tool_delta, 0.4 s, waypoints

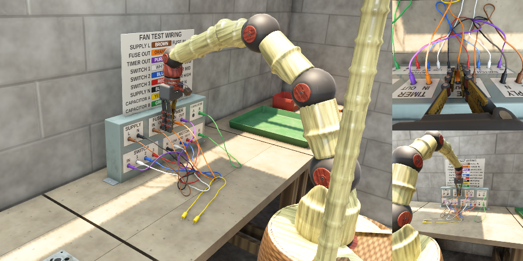R -88 498 1386, -5 100 4, -57 0 -82, 11. Base. Camera 681, 1 35 94, 100 -4 0

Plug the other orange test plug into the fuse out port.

R492500499500496500489 B500500500
